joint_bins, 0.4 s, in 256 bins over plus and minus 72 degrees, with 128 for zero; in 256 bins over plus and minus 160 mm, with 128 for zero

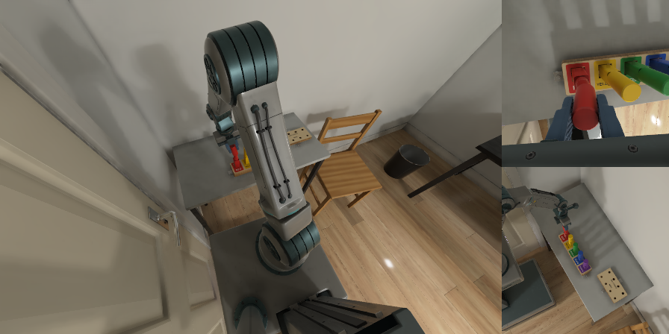R joints -15 28 -8 114 -8 40 10, 509 35 172, 0 -16 -99, 7 -99 16, 27. Torso joints 594. Base. Head -19 55. Camera -9 127 774, 54 -18 -82, -32 -95 0

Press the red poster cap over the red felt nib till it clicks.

129 131 128 129 129 123 128 1 128 128 128 128 128 128
